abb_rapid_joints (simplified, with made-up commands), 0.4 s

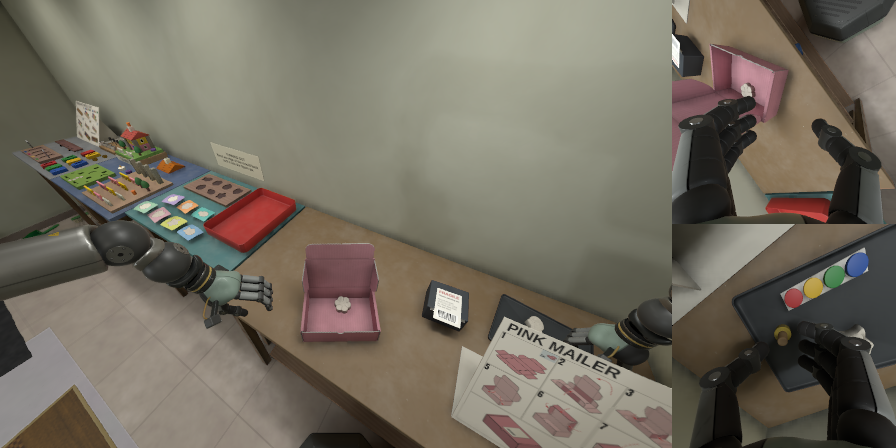R joints 86 88 -115 77 -62 6 49, 350 -672 61, 0 0 -100, 85 53 0, 34, tips 0 -27 145, 23 24 146, 0 25 146, -23 24 147. L joints 100 72 -112 126 -51 8 66, 432 208 197, 9 -49 -87, -18 85 -50, 65, tips 0 42 145, 23 -40 146, 0 -40 146, -23 -41 146. Torso joints 803. Base. Head 0 41. Camera 137 -1 737, 75 0 -66, 0 -100 0
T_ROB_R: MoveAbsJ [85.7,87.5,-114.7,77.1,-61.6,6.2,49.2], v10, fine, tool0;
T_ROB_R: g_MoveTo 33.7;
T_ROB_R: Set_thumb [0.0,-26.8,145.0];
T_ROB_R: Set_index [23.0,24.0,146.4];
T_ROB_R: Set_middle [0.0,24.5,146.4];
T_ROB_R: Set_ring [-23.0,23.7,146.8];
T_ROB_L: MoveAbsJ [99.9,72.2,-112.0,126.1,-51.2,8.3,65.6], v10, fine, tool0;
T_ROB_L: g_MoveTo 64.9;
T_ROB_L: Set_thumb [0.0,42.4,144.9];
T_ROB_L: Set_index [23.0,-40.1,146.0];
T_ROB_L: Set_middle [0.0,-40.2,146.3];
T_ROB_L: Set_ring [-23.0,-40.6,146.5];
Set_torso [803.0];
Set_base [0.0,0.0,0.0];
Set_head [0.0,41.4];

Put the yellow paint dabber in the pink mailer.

T_ROB_R: MoveAbsJ [82.0,85.3,-116.3,75.1,-56.3,7.9,50.4], v80, fine, tool0;
T_ROB_R: g_MoveTo 23.5;
T_ROB_R: Set_thumb [0.0,-20.8,144.4];
T_ROB_R: Set_index [23.0,19.9,146.4];
T_ROB_R: Set_middle [0.0,20.4,146.4];
T_ROB_R: Set_ring [-23.0,19.6,146.7];
T_ROB_L: g_MoveTo 65.1;
T_ROB_L: Set_thumb [0.0,42.1,144.8];
T_ROB_L: Set_index [23.0,-40.4,146.0];
T_ROB_L: Set_middle [0.0,-40.6,146.3];
Set_base [0.1,0.2,0.0];
Set_head [0.0,41.5];
